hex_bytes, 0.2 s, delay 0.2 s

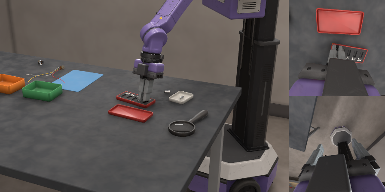R 53 319 1870, 0 100 0, -25 0 97, 94. L -2 593 1343, -15 97 -21, -81 0 59, 9. Camera 628, 0 40 92, 100 0 0

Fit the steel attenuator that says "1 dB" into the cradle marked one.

8008008008008008000007F880880C800800800DAF
